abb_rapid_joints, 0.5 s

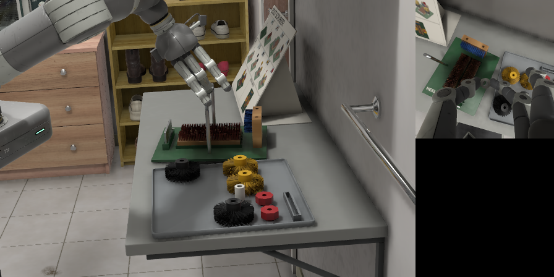R joints 16 65 97 121 -121 90 134, 456 404 202, 42 27 -87, 63 -77 7, 15, tips 0 -19 175, 30 95 176, 0 19 178, -30 95 176. Torso joints 721. Camera 1124 -1166 690, -37 86 -35, 93 37 -5
MoveAbsJ [15.8,65.4,97.0,120.7,-120.9,89.9,133.5], vmax, fine, tool0;
g_MoveTo 15.2;
Set_thumb [0.0,-19.1,175.0];
Set_index [30.3,94.9,176.4];
Set_middle [0.0,19.3,177.7];
Set_ring [-30.3,94.9,176.4];
Set_torso [721.0];

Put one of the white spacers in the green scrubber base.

MoveAbsJ [15.0,65.5,95.7,120.6,-121.4,89.8,134.0], vmax, fine, tool0;
g_MoveTo 0.4;
Set_thumb [0.0,-6.8,170.5];
Set_index [30.3,95.7,175.9];
Set_middle [0.0,-1.6,169.5];
Set_ring [-30.3,94.8,176.5];
